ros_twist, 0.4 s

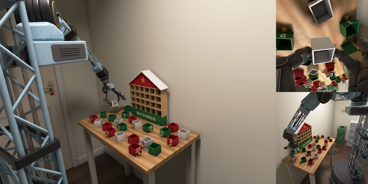R 741 322 116, 4 -34 -94, 79 -56 24, 47, tips 0 -37 176, 30 96 176, 0 33 178, -30 96 176. Camera -294 -697 562, 78 57 -25, 57 -82 -7

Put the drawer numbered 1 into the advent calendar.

twist: {linear: {x: -0.018, y: 0.026, z: -0.006}, angular: {x: 0.00, y: 0.00, z: -1.35}}
gripper: {position: 0.033}
thumb: {thumb_x: 0.000, thumb_y: 0.000, thumb_z: 0.000}
index: {index_x: 0.000, index_y: 0.000, index_z: 0.000}
middle: {middle_x: 0.000, middle_y: 0.000, middle_z: 0.000}
ring: {ring_x: 0.000, ring_y: 0.000, ring_z: 0.000}
